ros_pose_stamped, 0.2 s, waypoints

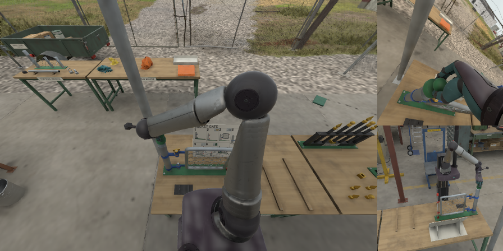R 421 307 1246, 1 1 -100, 99 -15 0, 22, tips 15 21 125, 24 57 126, 7 58 126, -10 43 56, -22 41 51. Base. Head 0 50. Camera 18 156 1814, 64 0 -77, 0 -100 0
pose: {position: {x: 0.4215, y: 0.3072, z: 1.2457}, orientation: {x: -0.759, y: -0.652, z: -0.005, w: 0.001}}
gripper: {position: 0.0216}
thumb: {thumb_x: 0.0146, thumb_y: 0.0208, thumb_z: 0.1245}
index: {index_x: 0.0238, index_y: 0.0573, index_z: 0.1257}
middle: {middle_x: 0.0070, middle_y: 0.0576, middle_z: 0.1263}
ring: {ring_x: -0.0104, ring_y: 0.0427, ring_z: 0.0561}
little: {little_x: -0.0221, little_y: 0.0415, little_z: 0.0508}
base: {forward: 0.0000, left: 0.0000, turn_left: 0.000}
head: {pan: -0.001, tilt: 0.873}

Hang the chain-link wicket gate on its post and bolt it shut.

pose: {position: {x: 0.4028, y: 0.3102, z: 1.2327}, orientation: {x: -0.763, y: -0.647, z: -0.003, w: 0.002}}
gripper: {position: 0.0068}
thumb: {thumb_x: 0.0166, thumb_y: 0.0435, thumb_z: 0.1190}
index: {index_x: 0.0210, index_y: 0.0442, index_z: 0.1207}
middle: {middle_x: 0.0061, middle_y: 0.0474, middle_z: 0.1220}
ring: {ring_x: -0.0106, ring_y: 0.0429, ring_z: 0.0559}
little: {little_x: -0.0216, little_y: 0.0415, little_z: 0.0511}
base: {forward: 0.0000, left: -0.0001, turn_left: 0.000}
head: {pan: 0.001, tilt: 0.874}
